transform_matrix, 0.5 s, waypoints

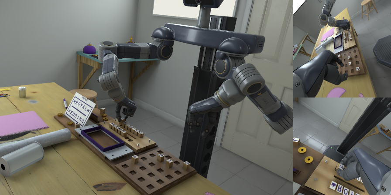R 408 -87 65, 0 -14 -99, -100 0 0, 5, tips 15 33 124, 15 62 126, 7 44 65, -10 42 58, -22 42 52. L 416 331 184, 0 0 -100, -31 95 0, 13, tips 15 -27 124, 15 -67 126, 7 -44 74, -10 -40 66, -21 -39 59. Base. Camera 1062 742 530, -66 -69 -32, -74 66 10
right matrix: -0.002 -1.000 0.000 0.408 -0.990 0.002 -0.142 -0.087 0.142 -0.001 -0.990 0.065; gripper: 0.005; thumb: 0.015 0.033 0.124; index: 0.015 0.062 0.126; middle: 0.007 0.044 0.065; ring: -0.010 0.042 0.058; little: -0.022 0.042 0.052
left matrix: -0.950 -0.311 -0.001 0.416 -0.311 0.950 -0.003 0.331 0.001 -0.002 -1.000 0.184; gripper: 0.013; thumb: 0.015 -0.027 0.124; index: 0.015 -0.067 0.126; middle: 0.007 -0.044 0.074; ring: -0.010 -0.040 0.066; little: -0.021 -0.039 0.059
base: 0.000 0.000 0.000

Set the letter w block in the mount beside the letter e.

right matrix: -0.005 -0.999 -0.041 0.409 -0.991 0.010 -0.130 -0.088 0.131 0.040 -0.991 0.060; gripper: 0.000; thumb: 0.015 0.040 0.123; index: 0.016 0.056 0.124; little: -0.021 0.041 0.053
left matrix: -0.950 -0.311 -0.001 0.416 -0.311 0.950 -0.002 0.331 0.001 -0.002 -1.000 0.184; index: 0.015 -0.066 0.126; ring: -0.010 -0.041 0.065
